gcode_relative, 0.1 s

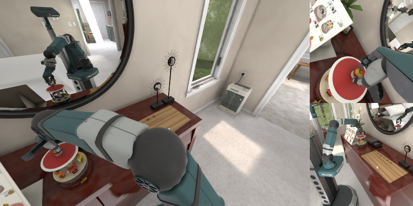R 295 604 214, 0 0 -100, 39 92 0, 17, tips 14 25 124, 17 69 125, 6 45 69. Base. Camera 27 174 675, 80 0 -60, 0 -100 0

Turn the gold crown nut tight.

G91 G1 X0.0 Y0.0 Z0.0 A0.0 B0.0 C0.0 S8.6
M100 (thumb) -3.6 3.5 0.0
M100 (index) 4.7 -3.3 0.0
